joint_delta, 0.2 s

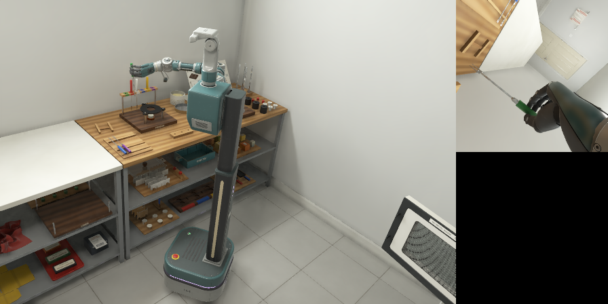R joints 68 76 -71 86 -27 27 14, 672 -376 1180, 99 -5 -11, 3 98 -20, 11, tips 16 34 125, 21 61 126, 4 60 126, -12 57 122, -27 57 110. Torso joints 786. Base. Camera -476 1652 2037, 19 -83 -52, -95 -29 11

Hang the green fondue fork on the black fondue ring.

R486500529505561403523489t498507498i500495499m500499500r500498499l500500500 B500500500
